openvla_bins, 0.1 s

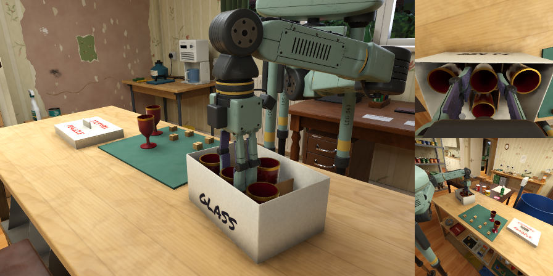R 50 67 547, 3 94 34, -52 -28 81, 50. Base. Camera 1208, -3 -94 -34

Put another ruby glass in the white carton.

128 127 128 128 128 128 127 128 128 128
